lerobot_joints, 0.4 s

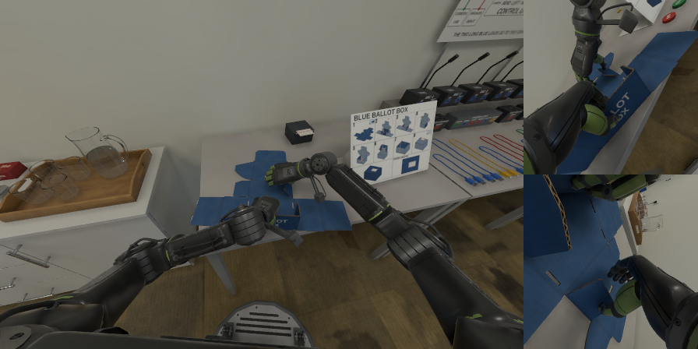R joints 49 24 -50 82 71 -59 -74, 570 -39 42, 51 9 -86, -17 98 0, 55, tips 14 9 124, 21 79 125, 4 79 125, -12 80 122, -27 82 109. L joints 34 19 -63 125 6 -93 52, 392 -7 54, 12 -3 -99, -95 30 -12, 0, tips 18 -36 123, 21 -49 125, 5 -44 124, -12 -47 122, -27 -49 109. Torso joints 363. Base. Head 3 46. Camera 101 5 573, 69 4 -72, 6 -100 0
{"right_j1.pos": 48.8, "right_j2.pos": 23.9, "right_j3.pos": -50.3, "right_j4.pos": 81.7, "right_j5.pos": 71.2, "right_j6.pos": -58.5, "right_j7.pos": -74.3, "right_grip.pos": 57, "right_thumb_x.pos": 14.0, "right_thumb_y.pos": 9.1, "right_thumb_z.pos": 124.3, "right_index_x.pos": 21.3, "right_index_y.pos": 78.9, "right_index_z.pos": 125.2, "right_middle_x.pos": 4.0, "right_middle_y.pos": 78.9, "right_middle_z.pos": 125.3, "right_ring_x.pos": -12.5, "right_ring_y.pos": 80.2, "right_ring_z.pos": 121.7, "right_little_x.pos": -27.3, "right_little_y.pos": 82.1, "right_little_z.pos": 109.2, "left_j1.pos": 34.3, "left_j2.pos": 19.1, "left_j3.pos": -63.0, "left_j4.pos": 125.0, "left_j5.pos": 5.9, "left_j6.pos": -93.4, "left_j7.pos": 52.3, "left_grip.pos": 0, "left_thumb_x.pos": 17.9, "left_thumb_y.pos": -35.7, "left_thumb_z.pos": 122.6, "left_index_x.pos": 21.4, "left_index_y.pos": -48.5, "left_index_z.pos": 125.1, "left_middle_x.pos": 4.8, "left_middle_y.pos": -43.8, "left_middle_z.pos": 124.0, "left_ring_x.pos": -12.4, "left_ring_y.pos": -46.6, "left_ring_z.pos": 121.9, "left_little_x.pos": -27.3, "left_little_y.pos": -48.8, "left_little_z.pos": 109.4, "t1.pos": 362.9, "forward.pos": 0.0, "left.pos": 0.0, "turn_left.pos": 0.0, "pan.pos": 3.5, "tilt.pos": 46.1}

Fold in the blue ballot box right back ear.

{"right_j1.pos": 47.4, "right_j2.pos": 21.3, "right_j3.pos": -51.5, "right_j4.pos": 78.7, "right_j5.pos": 69.6, "right_j6.pos": -55.8, "right_j7.pos": -75.4, "right_grip.pos": 50, "right_thumb_x.pos": 15.4, "right_thumb_y.pos": 15.0, "right_thumb_z.pos": 124.0, "right_index_x.pos": 21.4, "right_index_y.pos": 79.0, "right_index_z.pos": 125.1, "right_middle_x.pos": 4.1, "right_middle_y.pos": 78.3, "right_middle_z.pos": 125.1, "right_ring_x.pos": -12.4, "right_ring_y.pos": 80.2, "right_ring_z.pos": 121.7, "right_little_x.pos": -27.0, "right_little_y.pos": 82.0, "right_little_z.pos": 108.9, "left_j1.pos": 33.7, "left_j2.pos": 19.4, "left_j3.pos": -63.5, "left_j4.pos": 124.2, "left_j5.pos": 5.7, "left_j6.pos": -92.5, "left_j7.pos": 52.4, "left_grip.pos": 0, "left_thumb_x.pos": 20.5, "left_thumb_y.pos": -70.4, "left_thumb_z.pos": 104.6, "left_index_x.pos": 17.2, "left_index_y.pos": -23.6, "left_index_z.pos": 111.7, "left_middle_x.pos": 5.1, "left_middle_y.pos": -35.4, "left_middle_z.pos": 119.2, "left_ring_x.pos": -12.4, "left_ring_y.pos": -46.6, "left_ring_z.pos": 121.9, "left_little_x.pos": -27.2, "left_little_y.pos": -48.8, "left_little_z.pos": 109.4, "t1.pos": 362.5, "forward.pos": 0.0, "left.pos": -0.1, "turn_left.pos": 0.0, "pan.pos": 3.5, "tilt.pos": 46.1}
